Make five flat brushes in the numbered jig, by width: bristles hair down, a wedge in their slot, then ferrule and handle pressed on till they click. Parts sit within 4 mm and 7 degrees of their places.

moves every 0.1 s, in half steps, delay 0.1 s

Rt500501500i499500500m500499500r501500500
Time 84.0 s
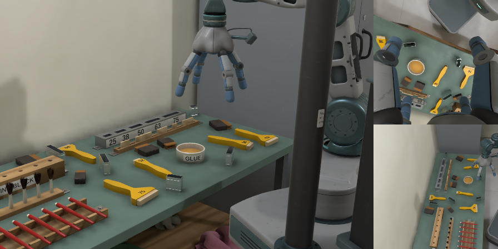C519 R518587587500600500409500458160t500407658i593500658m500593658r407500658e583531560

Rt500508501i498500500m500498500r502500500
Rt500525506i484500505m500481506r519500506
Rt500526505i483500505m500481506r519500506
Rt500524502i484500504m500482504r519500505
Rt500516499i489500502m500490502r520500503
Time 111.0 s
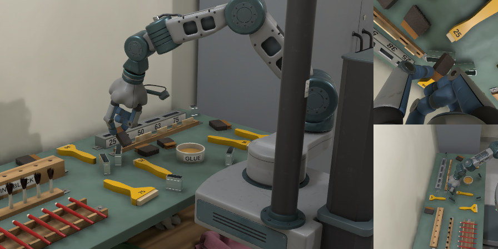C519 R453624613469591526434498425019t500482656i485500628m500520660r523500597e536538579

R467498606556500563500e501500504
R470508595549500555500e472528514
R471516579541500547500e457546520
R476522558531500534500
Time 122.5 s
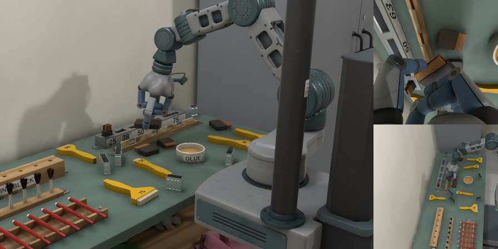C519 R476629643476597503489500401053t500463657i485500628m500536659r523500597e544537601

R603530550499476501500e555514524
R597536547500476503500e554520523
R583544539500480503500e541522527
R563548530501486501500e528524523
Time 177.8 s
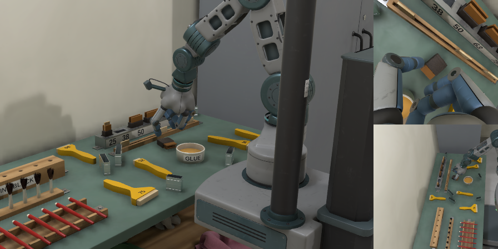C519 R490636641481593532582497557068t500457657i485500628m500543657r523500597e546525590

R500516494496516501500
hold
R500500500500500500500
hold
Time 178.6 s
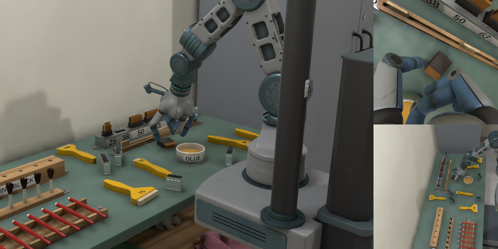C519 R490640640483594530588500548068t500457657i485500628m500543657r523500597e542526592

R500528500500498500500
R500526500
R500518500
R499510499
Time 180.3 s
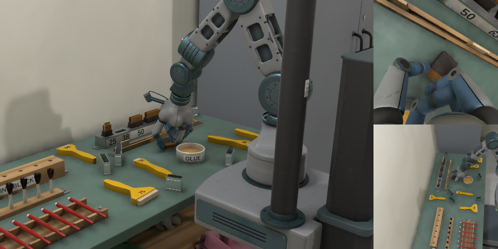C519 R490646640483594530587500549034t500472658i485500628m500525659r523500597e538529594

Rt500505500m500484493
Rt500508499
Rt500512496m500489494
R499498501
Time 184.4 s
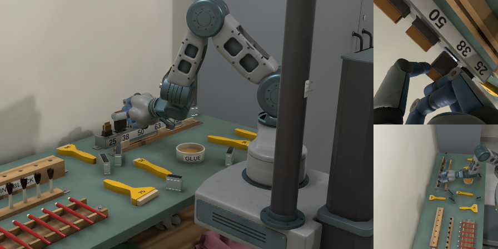C519 R452628653431533565432501427031t500473659i485500628m500523658r523500597e514543592

R500510500
R497510500
R500510500
R500510500
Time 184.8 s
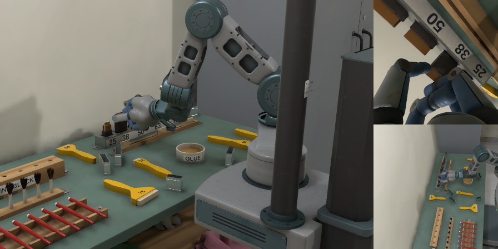C519 R452629653431533565432500427031t500473659i485500628m500523658r523500597e513544593

R500510500
R500510500
R500510500
R500510500
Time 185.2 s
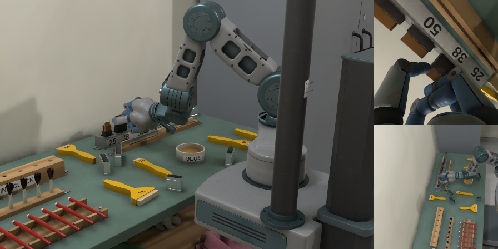C519 R452632653431533565432500427031t500473659i485500628m500524658r523500597e512546593

R500510500
R500510500
R500512500
R500510500
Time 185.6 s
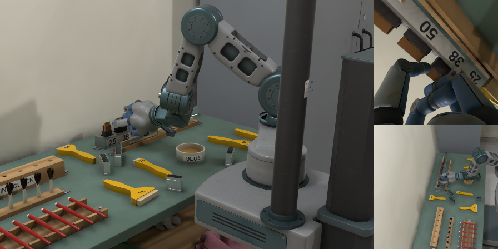C519 R452634653431533565432500427031t500473659i485500628m500524658r523500597e511549593

R500510500
hold
hold
hold
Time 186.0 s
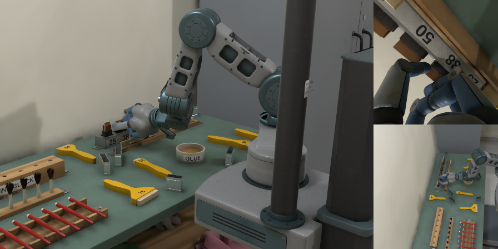C519 R452636653431532565432500427031t500473659i485500628m500523658r523500597e510551594

Rt500486499m500508500
Rt500487498
Rt500487497m500508499
Rt500493500m500504500
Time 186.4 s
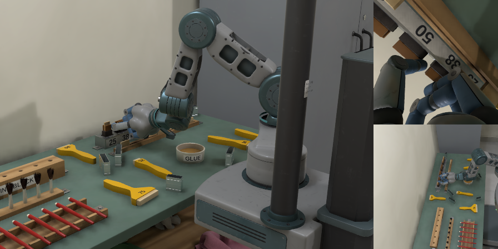C519 R452636653431532564432500427046t500464657i485500628m500529658r523500597e510550593

Rt500496502m500499500
Rt500499505m500497501
hold
hold
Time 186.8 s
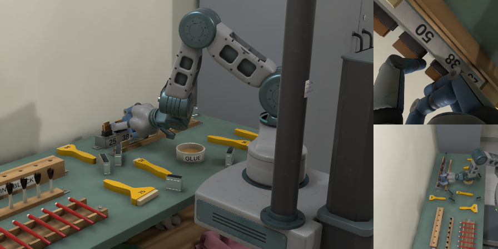C519 R452636653431532565432501427048t500462659i485500628m500529658r523500597e510550593

hold
hold
R507484493497500500500
R513468482493504499500
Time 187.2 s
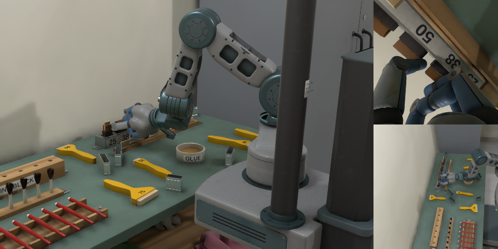C519 R452636653431532565432501427046t500463660i485500628m500528658r523500597e510550593

R510462456479512493500
R503470435463520486500
R496480417449528480500
R495488409442536476500
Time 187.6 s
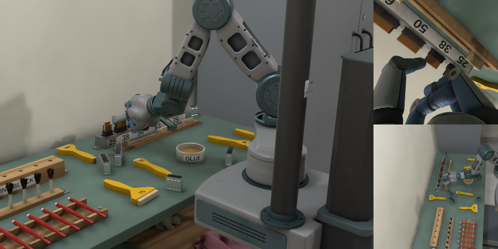C519 R454629643441549564424492436048t500461661i485500628m500528658r523500597e517537587

R492494401444546471500
R491498400446552469500
R488506405453552470500
R490512419462548470500
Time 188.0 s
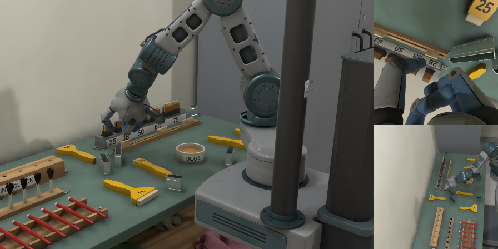C519 R454629622474581552405489470048t500461661i485500628m500528658r523500597e521528579

R493520442475536477500
R493524465486524486500
R497516483493512493500
hold
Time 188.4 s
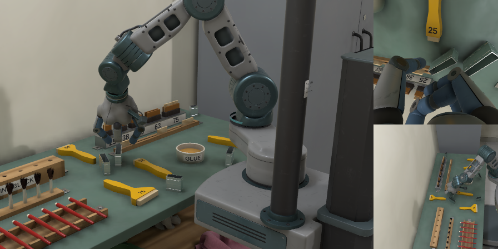C519 R453634611497591542400500494048t500461661i485500628m500528658r523500597e510530577

Rm500501500
hold
Rt500513498m500496499
Rt500514497
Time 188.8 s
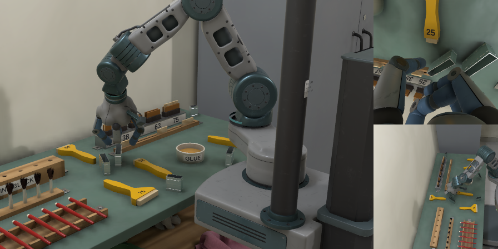C519 R453634611498591541400500494048t500461661i485500628m500528658r523500597e509530577

Rt500512497
hold
hold
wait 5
R500510500e496510501
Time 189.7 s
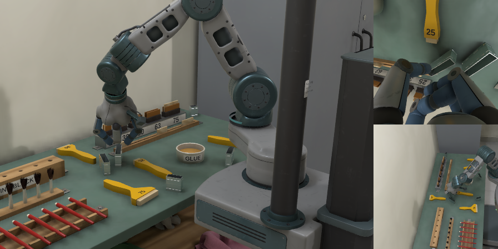C519 R453634611497591541400500494030t500475658i485500628m500524657r523500597e509530577

R500520500500498500500e497514503
R499530501e487512501
R499534501e482512501
R499532499
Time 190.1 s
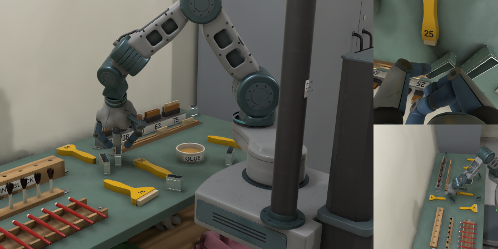C519 R453637611497591541400500493030t500475658i485500628m500524657r523500597e507532577

R501522499
hold
hold
hold
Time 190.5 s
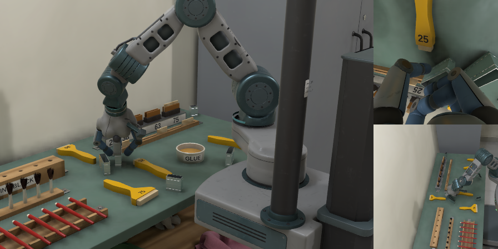C519 R453642611497591541400500493030t500475658i485500628m500524657r523500597e505534577

Rt500509500m500492501
hold
Rm500492501
Rm500492500
Rt500502500m500490499
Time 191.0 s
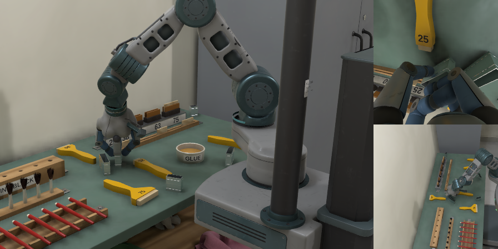C519 R453642611497591541400500493016t500483658i485500628m500518659r523500597e505534577

Rt500503499m500489498
Rt500505498m500486495
Rt500508496m500485492
Rt500510495m500488494
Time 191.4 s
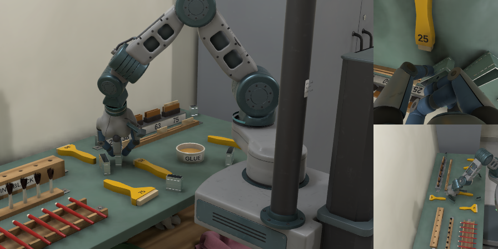C519 R453642611497591541400500493013t500482659i485500628m500514660r523500597e505534577

Rt500512494m500490495
hold
hold
R500480503
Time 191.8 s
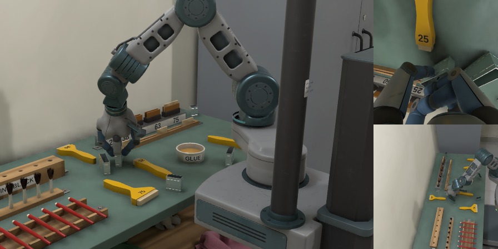C519 R453642611497591541400500493013t500484658i485500628m500515660r523500597e505534577

R503456508500502500500
R511436531499508501500
R522430557499514501500
R531434582497520500500
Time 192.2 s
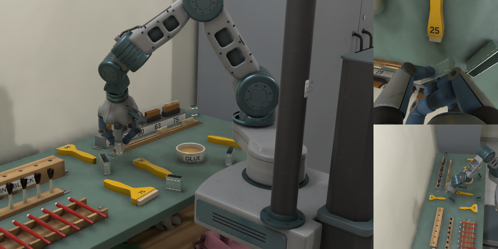C519 R455632615498591541400499497013t500485657i485500628m500517661r523500597e510531578

R535444595497522500500
R539456605499526501500
R542464608500528500500
R542470608500526500500
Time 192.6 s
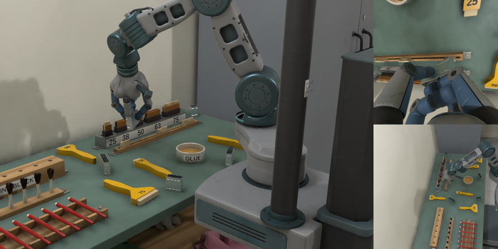C519 R463621636504592538401499514013t500485657i485500628m500517661r523500597e517529585

R540474609501526501500
R543480612501528501500
R543484612501528501500
R540488612503528500500
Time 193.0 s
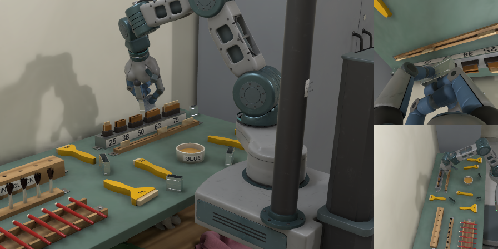C519 R472616660512592536406498534013t500485657i485500628m500517661r523500597e516531595

R542492611503528500500e477540559
R543500612503528500500
R543506612506526500500
R538512603506524500500
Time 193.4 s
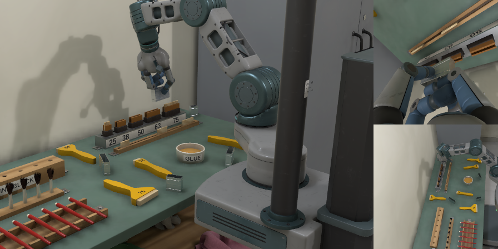C519 R482615684519592534415498553013t500485657i485500628m500517661r523500597e511539607

R531520588504522499500
R522526562504514499500
R511528534504508499500
R504516513
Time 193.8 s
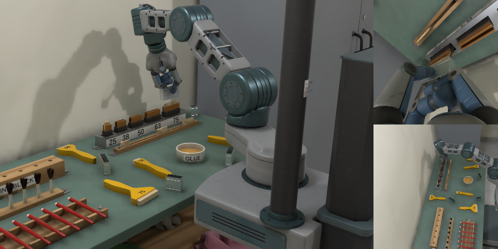C519 R488619700524592532423497564013t500485657i485500628m500517661r523500597e504551619

R499506504
hold
hold
hold
R500500500503498503500
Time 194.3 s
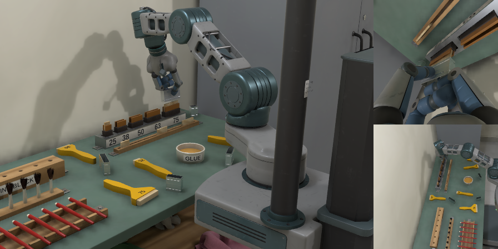C519 R489621701524591533424497565013t500485657i485500628m500517661r523500597e504553620

R503502497506496506500
R507502496507496507500
R504504496506496509500
R501504496506496509500e541486493
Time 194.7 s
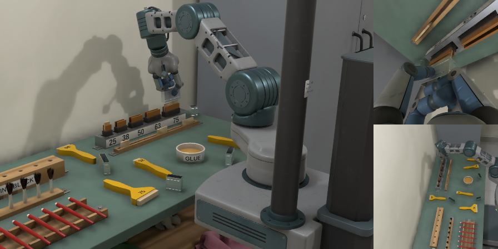C519 R489621701521591537423492563013t500485657i485500628m500517661r523500597e509549619

R503504497506496509500
R504506499
R499510499501498501500
R496512499
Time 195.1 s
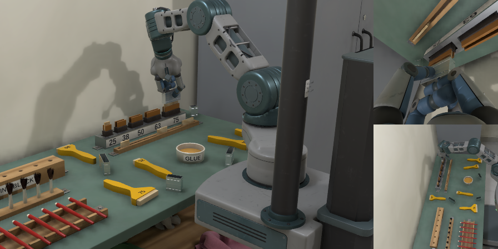C519 R490622700515590541422486561013t500485657i485500628m500517661r523500597e516546618

R500510500
R503510500
R500512500
R500510500
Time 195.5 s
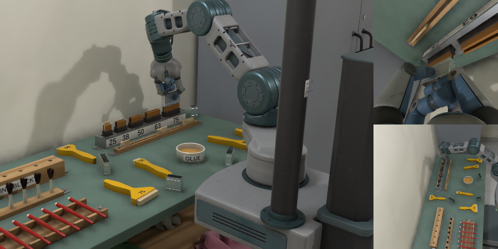C519 R489625700515590541421486560013t500485657i485500628m500517661r523500597e516547618

R500510500
R500512500
R500512500
R500512500
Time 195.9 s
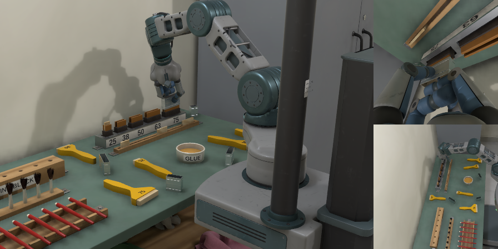C519 R489627700515590541421486560013t500485657i485500628m500517661r523500597e516547618

R501510499
R501510499
R500510500
R500512500
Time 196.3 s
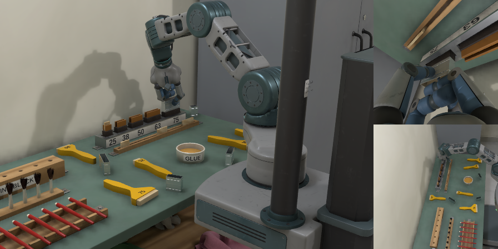C519 R489630700515590541421486560013t500485657i485500628m500517661r523500597e516548619

R500516500
R500500500
hold
hold
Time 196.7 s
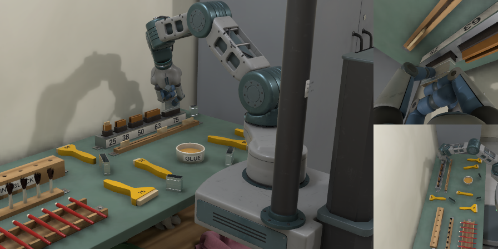C519 R490630700515590541421486560013t500486656i485500628m500518661r523500597e516548619

hold
hold
hold
Rt500496500m500508500
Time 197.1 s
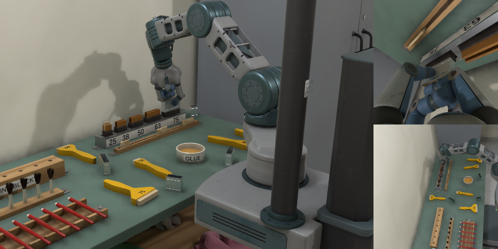C519 R490630700515590541421486560013t500486656i485500628m500518661r523500597e516548619

Rt500495500
Rt500493500m500508500
Rt500497500m500508499
Rt500501501m500502498
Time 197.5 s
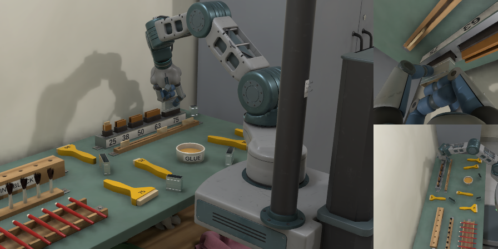C519 R489630700515590541421486560026t500480656i485500628m500525661r523500597e516548619

Rm500497497
Rm500495498
Rm500496498
hold
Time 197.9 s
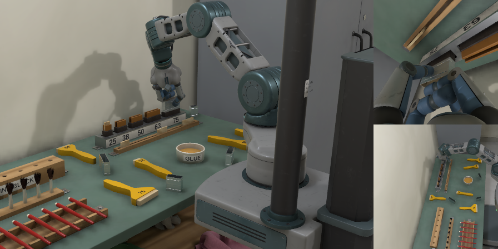C519 R489630700515590541421486560023t500482657i485500628m500524658r523500597e516548619

hold
hold
R499480499
R501462499499500501500
R513456493493500507500
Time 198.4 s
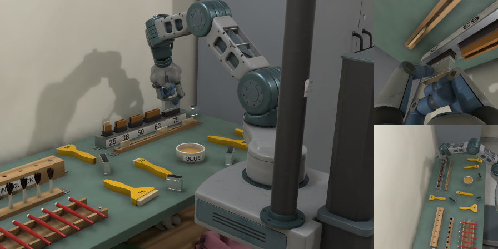C519 R489627700515590541421486560021t500482657i485500628m500522657r523500597e516548618

R530466485484500515500
R550496473473500524500
R561524465464500530500
R558546465466500528500
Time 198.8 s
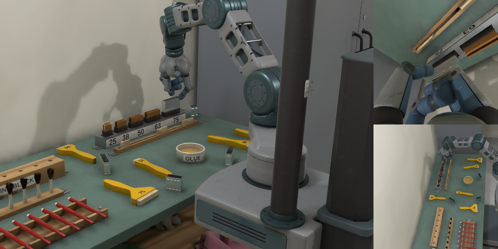C519 R496624696503596528423484562021t500482657i485500628m500522657r523500597e527542618

R547552471473500524500
R527548479480500517500
R513538490
R506522497496500504500
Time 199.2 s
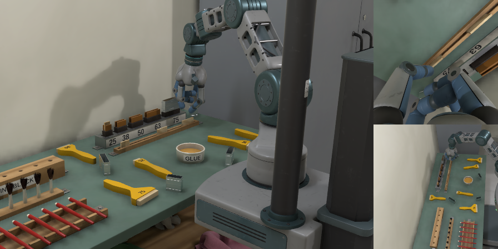C519 R504634690490599512426484565021t500482657i485500628m500522657r523500597e541542622

hold
R501502499
hold
hold
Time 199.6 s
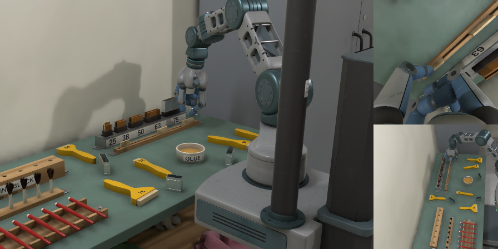C519 R505636690488599511426484565021t500482657i485500628m500522657r523500597e542543624

hold
Rm500496500
hold
hold
hold
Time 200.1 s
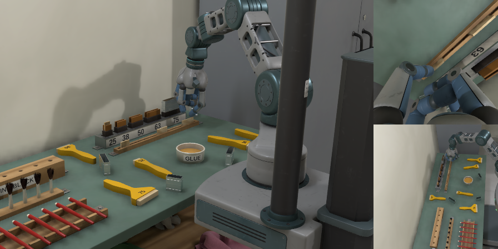C519 R504636690488599511426484565018t500482657i485500628m500519657r523500597e542543623

hold
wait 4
R500512500500498500500
R500526500499498499500
R501532501
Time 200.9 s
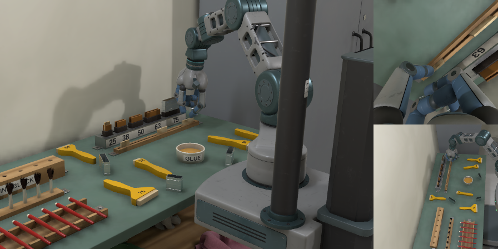C519 R504637690488599510425485565017t500482657i485500628m500518657r523500597e542544624

R500528500
R501516499
hold
hold
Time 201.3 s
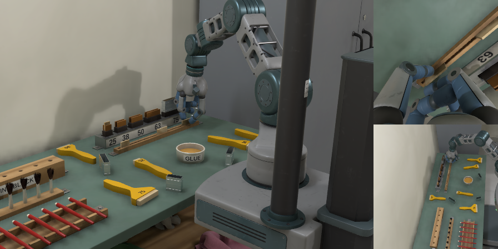C519 R505642690489599510425485565017t500482657i485500628m500518657r523500597e541546625

hold
Rt500508500m500492500
hold
Rm500491499
hold
Rm500495498
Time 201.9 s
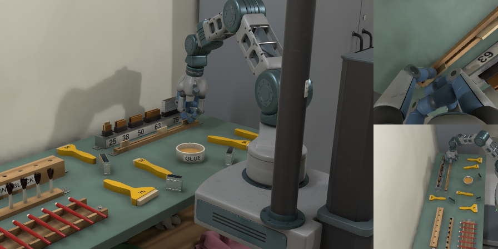C519 R505642690489599510425485565003t500489657i485500628m500511657r523500597e541546625

Rt500503500m500493497
Rt500504500m500491496
Rt500505499m500489495
Rt500506498m500488494
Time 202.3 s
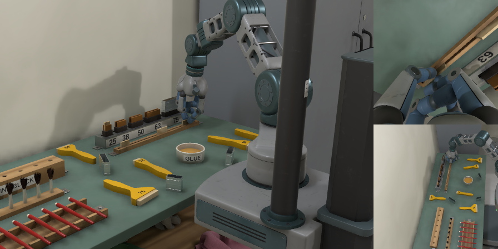C519 R505642690489599510425485565001t500489659i485500628m500509657r523500597e541546625

Rt500507496m500487493
Rt500507494
hold
R499496501
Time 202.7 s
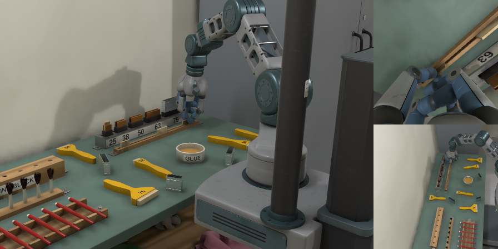C519 R505642690489599510425485565000t500490658i485500628m500508657r523500597e541546625

R500476500
R496450499499498499500
R479424496496498496500
R455410491493500493500e470494493
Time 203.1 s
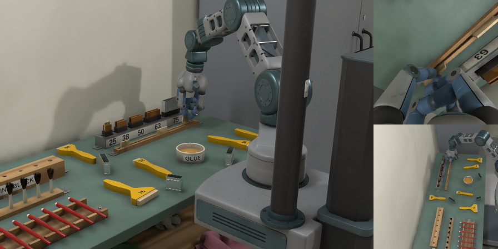C519 R504637690489599510425485564000t500489657i485500628m500507657r523500597e541544624

R421418485489500486500
R401438483486502483500
R408470484487502484500
R434494487490502487500
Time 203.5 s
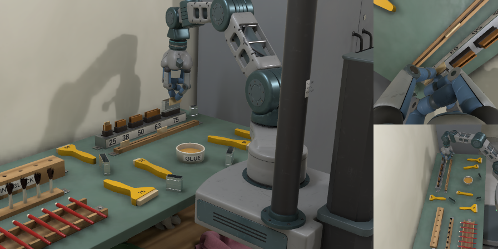C519 R490620687497600502424496565000t500489657i485500628m500507657r523500597e529546624

R449504491493500490500
R448508493494500491500
R456522490494500494500
R470534490496500496500e443522497
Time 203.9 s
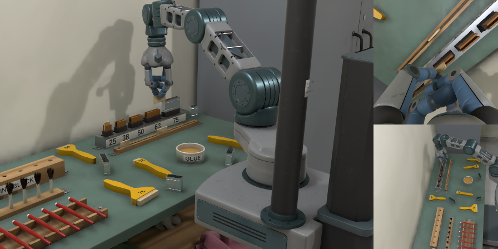C519 R479619685504600497425505566000t500489657i485500628m500507657r523500597e512555626

R490526496e466510497
hold
R500502497501500499500
hold
